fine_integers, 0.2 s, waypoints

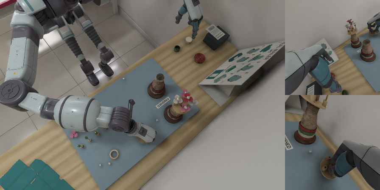R 955 -111 68, 1 -1 -100, 90 43 0, 1, tips 21 41 153, 24 72 155, 9 54 86. L 679 361 294, 0 0 -100, -100 0 0, 68, tips 22 2 154, 21 -118 155, 9 -54 92. Base. Camera 1005 -210 949, -25 24 -94, 62 79 4
95463,-11102,6833,16789,26454,-41,133,2139,4125,15329,2421,7203,15531,863,5393,8589,67905,36055,29351,22193,-22175,-25,6835,2173,248,15355,2121,-11812,15477,851,-5442,9244,0,0,0

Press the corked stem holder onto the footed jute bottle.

93883,-9103,10190,17376,26077,-40,0,2211,4668,15208,2511,6623,15351,862,5386,8332,67868,36056,29327,22195,-22176,-20,6827,2182,227,15351,2128,-11847,15476,852,-5443,9255,12,13,-3
